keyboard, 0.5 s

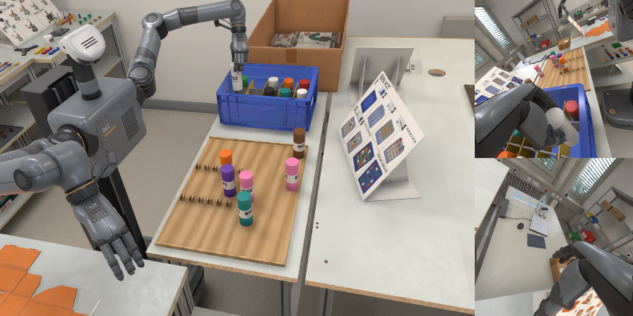R -304 667 531, 0 100 1, 63 1 -77, 96, tips 17 -13 122, 29 106 123, 6 107 125, -18 107 121. L -69 769 1570, -16 99 -5, -26 0 97, 36, tips 16 -19 124, 26 -72 125, 6 -71 124, -13 -42 57. Camera 1895, -5 63 77, 100 8 0

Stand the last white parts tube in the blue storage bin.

L> d1 f56 w2 k1 x15
